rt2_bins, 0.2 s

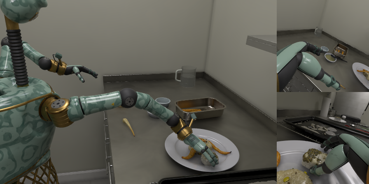R 397 -614 35, 35 -48 -80, -64 -75 18, 57, tips 13 4 105, 18 74 106, 3 74 106. L 353 -35 250, 14 -88 -45, -98 -17 2, 81, tips 13 10 103, 18 -89 104, 3 -89 105. Camera -373 -813 609, 76 53 -38, 57 -82 2

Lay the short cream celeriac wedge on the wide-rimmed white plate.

0 130 132 142 128 128 128 85 128 130 129 128 125 128 128 124 128 128 128 128 128 128 128 0 128 128 128 128 128 128 128 128 128
